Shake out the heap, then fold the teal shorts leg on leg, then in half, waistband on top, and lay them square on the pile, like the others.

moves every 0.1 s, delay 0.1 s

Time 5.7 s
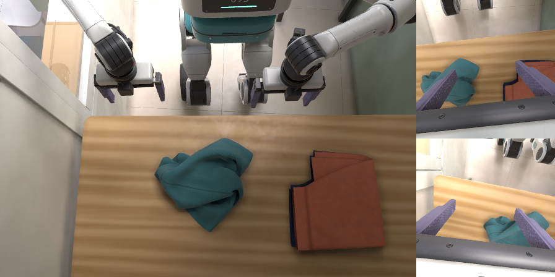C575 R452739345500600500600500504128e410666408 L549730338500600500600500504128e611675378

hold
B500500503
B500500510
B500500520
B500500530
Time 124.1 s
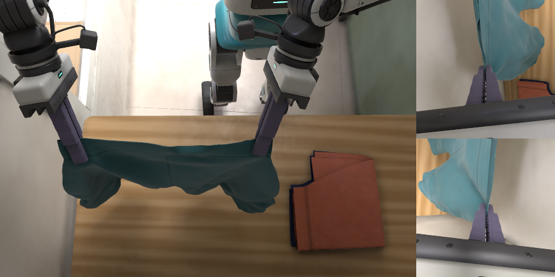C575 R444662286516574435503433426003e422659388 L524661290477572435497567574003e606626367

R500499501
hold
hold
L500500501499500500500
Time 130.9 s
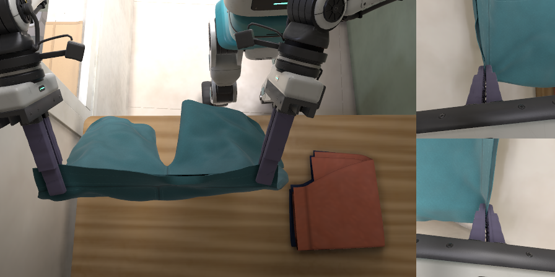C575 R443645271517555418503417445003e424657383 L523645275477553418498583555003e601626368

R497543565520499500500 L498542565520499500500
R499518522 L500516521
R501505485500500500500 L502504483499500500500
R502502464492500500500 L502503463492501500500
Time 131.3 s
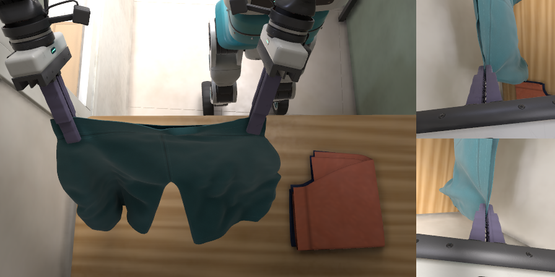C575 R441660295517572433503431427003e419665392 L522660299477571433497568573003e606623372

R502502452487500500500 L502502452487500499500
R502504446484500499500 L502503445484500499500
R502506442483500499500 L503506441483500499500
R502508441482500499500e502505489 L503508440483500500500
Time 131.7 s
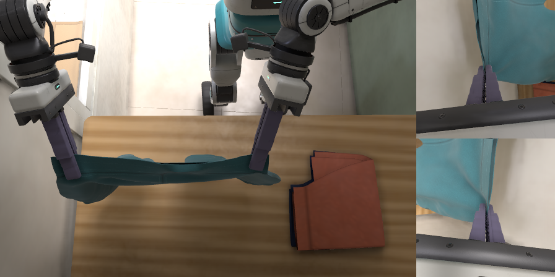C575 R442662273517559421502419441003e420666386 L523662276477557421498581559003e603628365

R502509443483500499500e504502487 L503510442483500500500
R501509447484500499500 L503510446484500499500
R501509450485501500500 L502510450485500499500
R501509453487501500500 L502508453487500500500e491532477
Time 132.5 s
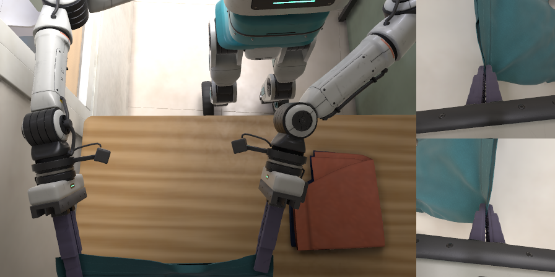C575 R444671231518527405501404473003e428668368 L524670235478526406499596527003e594651349

R500498492497500500500 L502499491
hold
hold
hold
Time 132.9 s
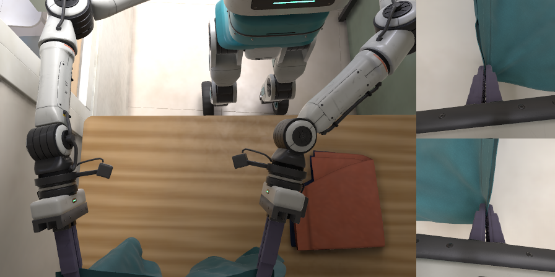C575 R444671228517524405501403476003e429669366 L524671232478523405499597524003e593654348

hold
hold
hold
hold
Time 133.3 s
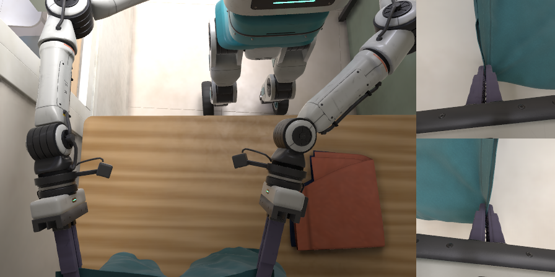C575 R444671228517524405501403476003e429669366 L524671232478523405499597524003e593654348

hold
hold
hold
hold
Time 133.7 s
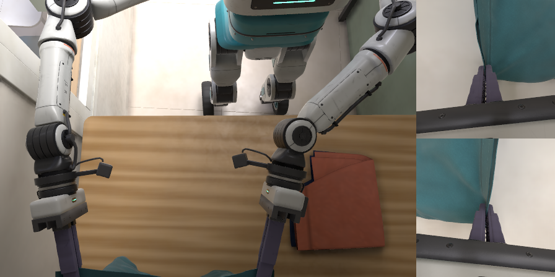C575 R444671228517524405501403476003e429669366 L524671232478523405499597524003e593654348

R500509505501500500500 L500508504501500499500
R499519510502500500500 L500519509502500500500
R499529516503500500500 L500530515503500500500
R499536521504500500500 L500536521504500500500
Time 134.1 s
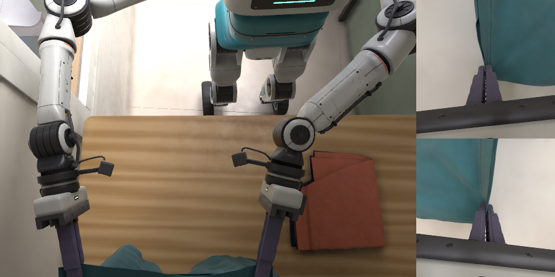C575 R444675230517526405501403474003e427670368 L524675233478525406499597526003e595654348

R499538525504500500500 L500538525505499500500
R499537527505499500500 L499537527505499500500
R499535530505499500500 L499535529505500500500
R500534532505500500500 L499534531505500500500
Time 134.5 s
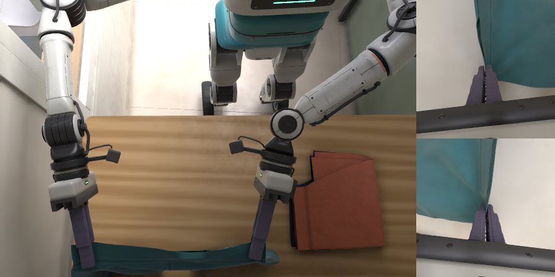C575 R443693241517533407501406467003e420676380 L524693245478531408499595532003e601653347

R499532534505500500500 L500532533506499500500
R499531536506499500500 L499531534506499500500e503497501
R499532537506499500500 L498531535505500500500e501497501
R499531536505500501500 L499531536505500499500
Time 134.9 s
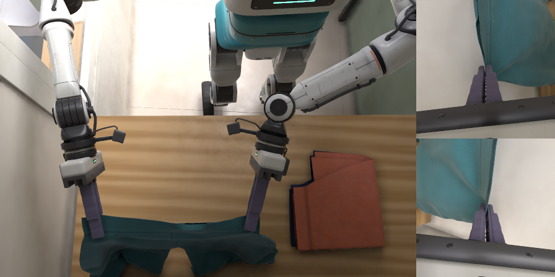C575 R443707256517539410501408460003e416682393 L523707260477538410498592540003e603652347

R499532535506500501500 L500532535506500500500
R499532535506500500500 L499532534506499500500
R499533535505499500500 L499532533505499500500
R498533535505499500500e500516528 L499532534505500500500
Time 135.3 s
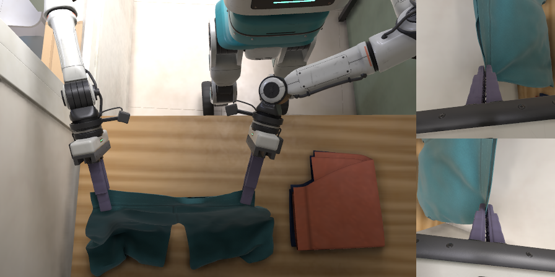C575 R442720271517546413502411454003e414689405 L523721275477545414498588547003e603655346

R499533534505500500500e501517528 L499532534505500500500
R499532534505500500500e502514528 L499532533505500499500
R498533534506500500500e503513528 L499532533505500499500e489509498
R498532534506500500500 L499531533505499500500e489510498
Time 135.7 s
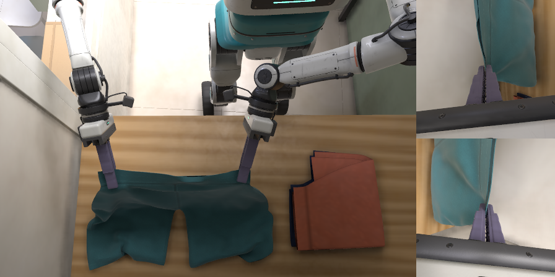C575 R441734286517552416502415448003e415695418 L522735290477551417498585553003e600659345

R499525527504499501500 L499525527504499500500
R499519520503499501500 L500518519503500500500
R500510510502500500500 L500509509
L500503503
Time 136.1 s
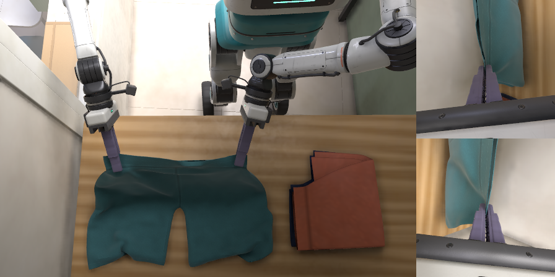C575 R441744296517556419502417444003e416698424 L522744300477555420498582557003e597662344

R500501501
hold
hold
hold
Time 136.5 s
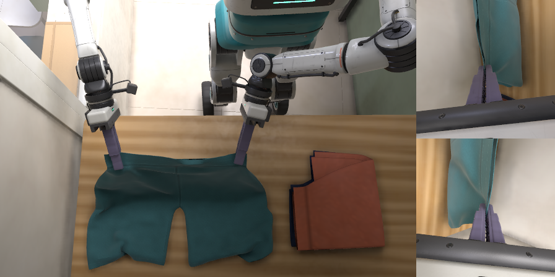C575 R441745297517556419502418443003e416698425 L522744300477555420498582557003e597663344

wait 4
R499500499
R499500498 L501500498 B498500500
R500500497 L501500496 B497500500
R500499496 L501500496 B495500500
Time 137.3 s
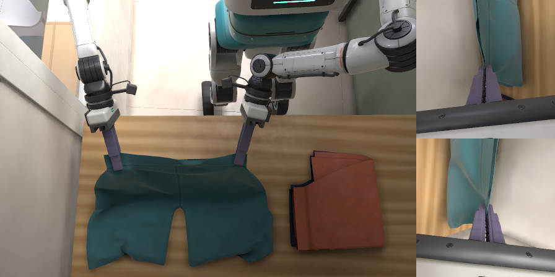C575 R441745297517557419502418443003e416697425 L522744300477555420498582557003e597663344

R500499494 L501500494 B494500500
R501500493 L501500492 B493500500
R501500492 L501500492 B492500500
R500499490 L501500491 B490500500
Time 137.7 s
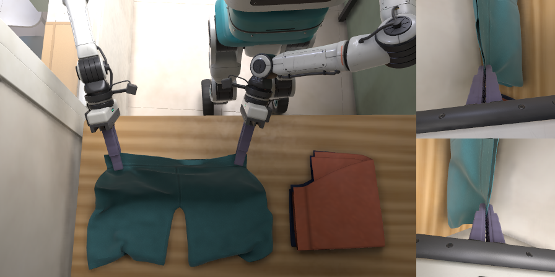C575 R441745297517557419502418443003e415696424 L522745300477555420498582557003e598663347

R500499489 L501499489 B489500500
R501500489 L501499488 B488500500
R500500488 L501500487 B487500500
R501499486 L501500486 B486500500
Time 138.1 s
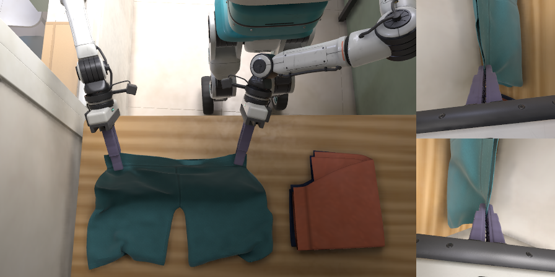C575 R441745297517557419502418443003e414694424 L522744300477555420498582557003e598664351

R501499485 L501500486e501500500 B485500500
R501500485 L502500485 B485500500
R500500485 L501499485 B484500500
R501500485 L502500484 B484500500
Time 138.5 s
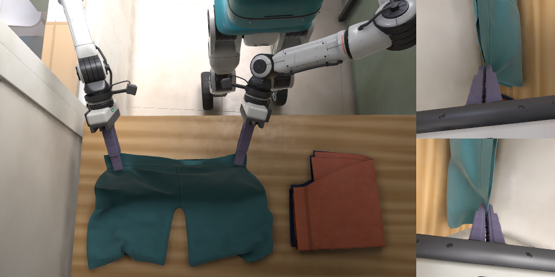C575 R441745296517556419502418443003e413690423 L522744300477555420498582557003e599664358

R501500485 L502500484 B484500500
R501499484 L502500484 B483500500
R501499483 L501500484 B483500500
R500499484 L501499484 B483500500
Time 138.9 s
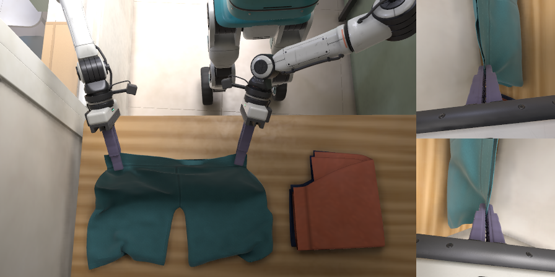C575 R441745297517557419502418443003e413688422 L522745300477555420498582557003e599666363

R500500484 L501499484 B484500500
R501500484 L502500484e498500500 B484500500
R501499485 L502500485 B485500500
R500499486 L501499486 B486500500
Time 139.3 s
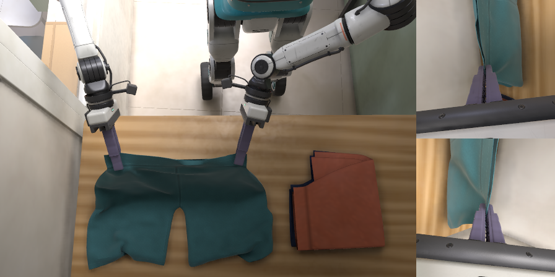C575 R441744297517557419502418443003e414684421 L522744300477555420498582557003e598667372

R500500487 L501500487 B486500500
R501500487 L501500487 B487500500
R500499488e505493486 L501499488 B488500500
R500499489 L501500489 B489500500
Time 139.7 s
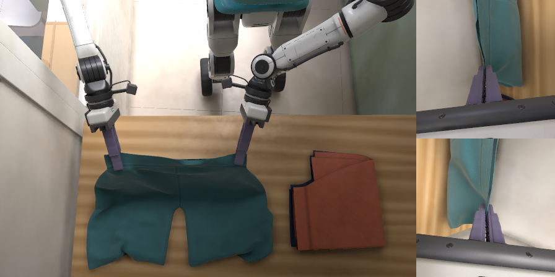C575 R441745297517557419502418443003e415682421 L522744300477555420498582557003e598669377

R500500490 L501501490 B490500500
R500500492 L501500492 B491500500
R500500493 L501499493 B492500500
R501500494 L501499494 B494500500
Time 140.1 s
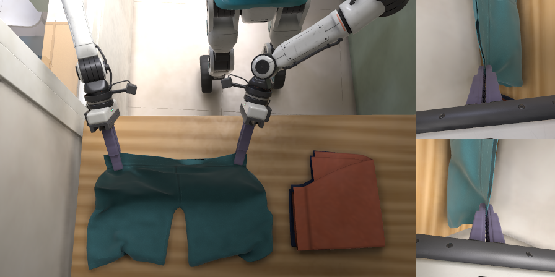C575 R441745297517556419502418443003e417681421 L522744300477555420498582557003e597670381

R500500496 L501500495 B495500500
R500500497 L501500496 B497500500
B498500500
hold
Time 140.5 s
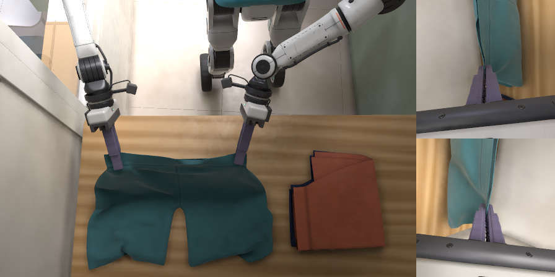C575 R441745297517556419502418443003e417680421 L522744300477555420498582557003e597670382

hold
R500500500
hold
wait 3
Re499503502
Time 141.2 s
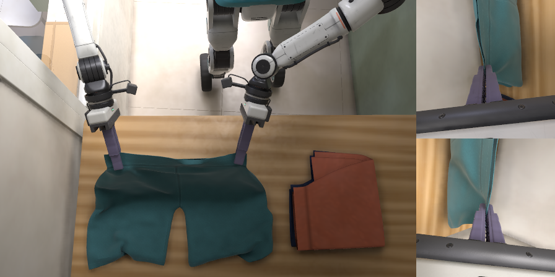C575 R441745297517556419502418443003e417680421 L522744300477555420498582557003e597670383

Re498509502
Re497512504
Re497512504
Re498511504 Le500500500
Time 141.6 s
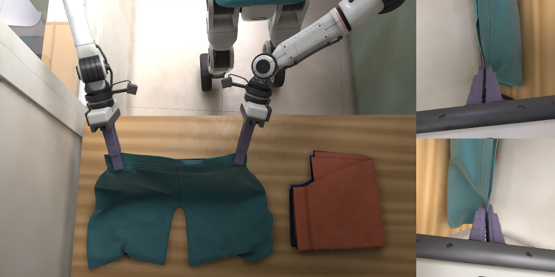C575 R441745297517557419502418443003e417685422 L522744300477555420498582557003e597671383

Re499511503 Le499499500
Re500510503
Re500510502
Re500511503
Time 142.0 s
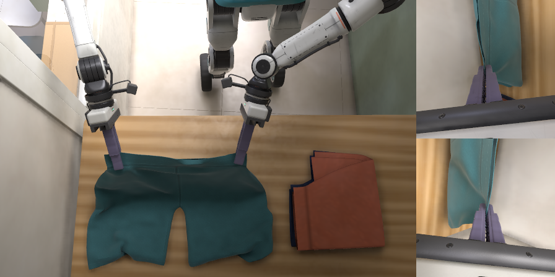C575 R441745297517557419502418443003e416689423 L522744300477555420498582557003e596670383

hold
Re500508503
Re500511504
Re501512501
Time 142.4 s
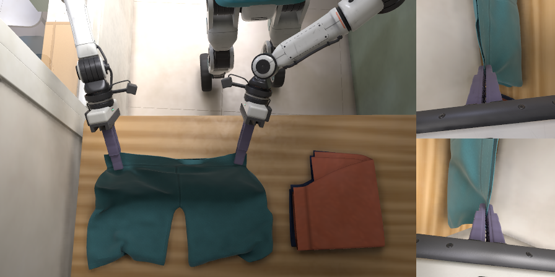C575 R441745297517557419502418443003e416694424 L522744300477555420498582557003e596670383

Re501512502
Re501512502 L500500500
Re501511502
Re502512500
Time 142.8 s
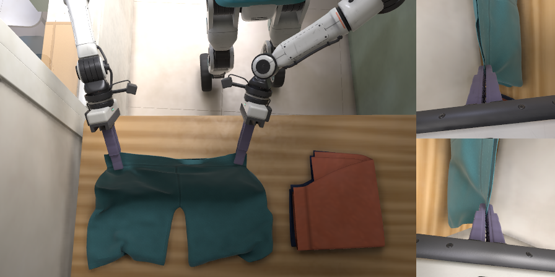C575 R441745297517557419502418443003e417699425 L522744300477555420498582557003e596670383

Re502513502
Re503516502
Re504517501
Re504516501
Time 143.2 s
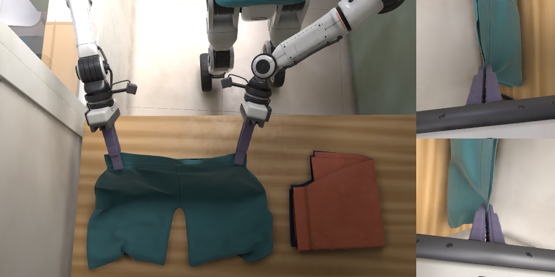C575 R441745297517556419502418443003e417703426 L522744300477555420498582557003e596670383

Re506519500
Re508523500
R500500500e509523499
Re511524498
